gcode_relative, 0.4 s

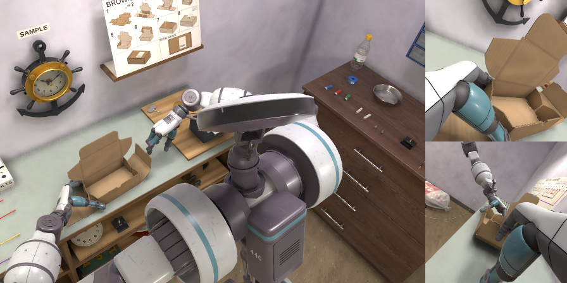R 616 -114 83, -2 40 -92, -3 92 40, 54, tips 22 -1 154, 22 92 154, 8 54 92. L 607 185 29, -3 -88 -47, -100 3 0, 119, tips 21 15 151, 30 -132 153, 5 -122 154. Base. Camera -292 508 1367, 47 -49 -74, -63 -77 11

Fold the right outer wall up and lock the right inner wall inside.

T1 G91 G1 X-2.0 Y55.5 Z-8.8 A9.2 B0.4 C0.1 S45.2
T1 M100 (thumb) 0.4 13.8 0.5
T1 M100 (index) 0.2 -3.0 0.8
T2 G91 G1 X0.0 Y0.0 Z0.0 A0.0 B0.0 C0.0 S105.5
